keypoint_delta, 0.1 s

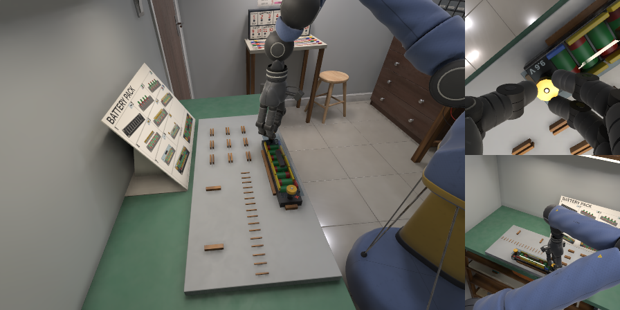R 114 421 630, -1 100 0, -60 0 -80, 12, tips 0 -16 176, 15 19 178, -15 17 178. Base. Camera 1332, -3 64 77, 100 5 0

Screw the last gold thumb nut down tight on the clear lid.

R501501498498499485501499517t500509496i500494498m500493498 B500500500
